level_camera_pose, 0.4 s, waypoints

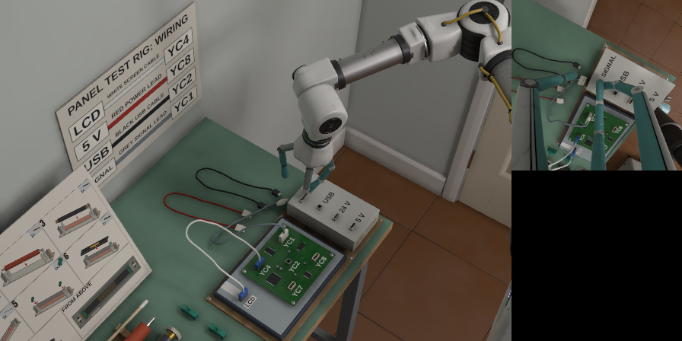R 112 1348 1044, -7 99 13, 76 14 -64, 39, tips 0 -51 199, 8 8 200, 15 -2 192. Base. Camera 1437, 0 78 63, 100 0 0
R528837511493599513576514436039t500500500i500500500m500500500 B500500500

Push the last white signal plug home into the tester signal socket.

R528837511493599513576514436025t500499500i494493498m483503506
